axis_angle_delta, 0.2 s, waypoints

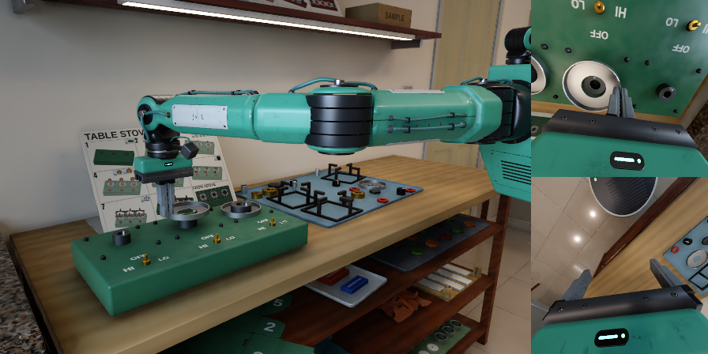R 341 -197 295, 0 0 -100, 28 96 0, 110. L 282 881 109, 1 0 -100, -29 96 0, 2. Base. Camera -522 961 381, 91 -35 -24, -36 -93 0

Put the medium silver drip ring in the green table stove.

right position: 0.0 -0.1 0.0
left position: 0.0 0.0 -1.0; rotation: -0.03 -0.21 -0.98 0.5; gripper: 0.0
base: 0.0 0.0 0.0
